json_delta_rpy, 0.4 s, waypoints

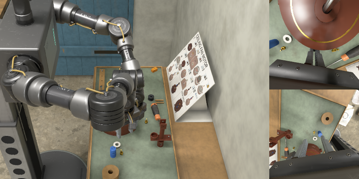R 435 -254 209, 0 0 -100, -86 -50 0, 46. L 483 -97 73, 0 0 -100, 71 71 0, 8. Base. Camera 405 -1148 1294, 5 73 -69, 100 -4 4

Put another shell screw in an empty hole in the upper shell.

{"right": {"position": {"x": -0.3, "y": 0.3, "z": 0.0}}, "left": {"position": {"x": 0.2, "y": 0.0, "z": -3.0}, "rotation": {"roll": 0.0, "pitch": -0.1, "yaw": 0.0}, "grip": 0.05}}
